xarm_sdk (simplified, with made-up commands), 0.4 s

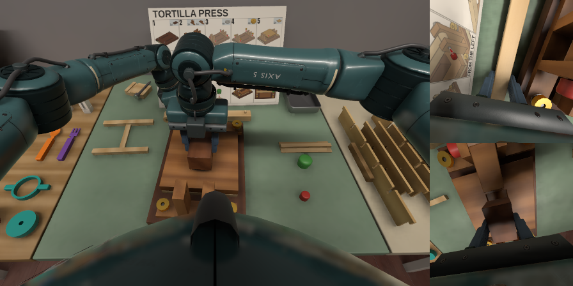R 404 32 125, -1 0 -100, -6 -100 1, 49. L 616 96 18, -1 -25 -97, -100 -2 1, 29. Base. Head 0 51. Camera 106 0 502, 63 0 -78, 0 -100 0
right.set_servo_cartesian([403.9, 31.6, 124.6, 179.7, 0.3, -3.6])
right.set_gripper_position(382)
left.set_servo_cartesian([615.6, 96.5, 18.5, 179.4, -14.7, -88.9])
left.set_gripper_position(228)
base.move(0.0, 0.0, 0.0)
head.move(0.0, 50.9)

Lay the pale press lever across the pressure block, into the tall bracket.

right.set_servo_cartesian([403.7, 31.5, 119.8, 179.8, 0.3, -3.6])
right.set_gripper_position(305)
left.set_servo_cartesian([615.5, 96.4, 18.3, 179.4, -14.7, -88.9])
left.set_gripper_position(0)
base.move(0.0, 0.1, 0.0)
